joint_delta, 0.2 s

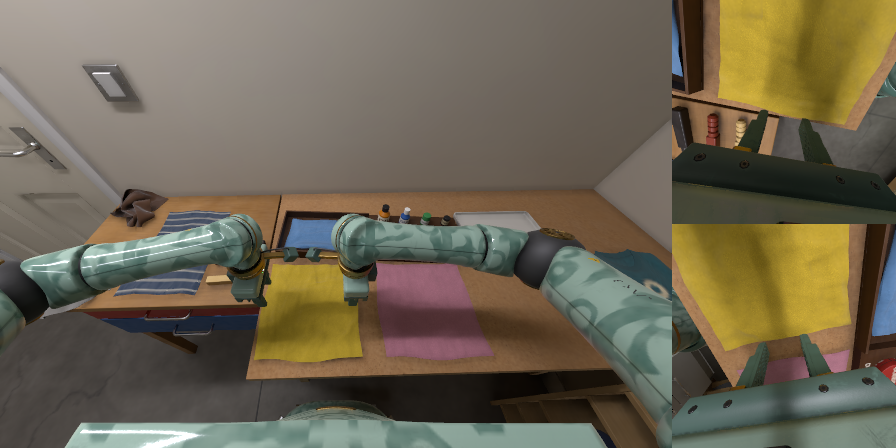R joints 68 20 -87 108 98 -111 31, 373 -38 82, 1 0 -100, 100 2 1, 44. L joints 62 45 -80 120 96 -108 18, 370 173 83, 1 0 -100, -100 -1 -1, 44. Torso joints 359. Base. Head 0 49. Camera 137 0 593, 66 0 -75, 0 -100 0

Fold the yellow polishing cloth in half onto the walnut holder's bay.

R494499499497492504496500 L495500499498493504497500 B500500500
